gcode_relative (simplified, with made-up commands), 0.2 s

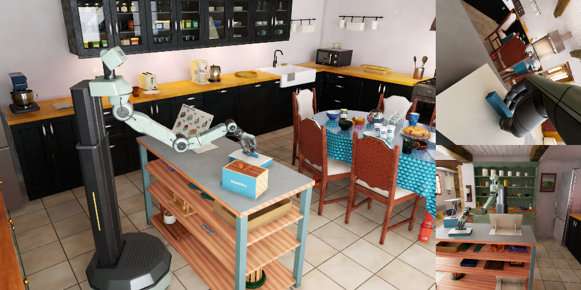R 854 212 75, 30 -23 -92, 67 74 4, 25, tips 20 35 148, 31 80 149, 8 79 149, -13 48 79. Base. Camera 618 -1878 1007, 1 92 -39, 100 -1 -1

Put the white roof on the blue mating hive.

G91 G1 X0.0 Y0.0 Z0.0 A0.0 B0.0 C0.0 S26.4
M100 (thumb) 0.4 -1.1 1.1
M100 (index) -0.5 -1.2 -0.2
M100 (middle) 0.2 -1.6 0.5
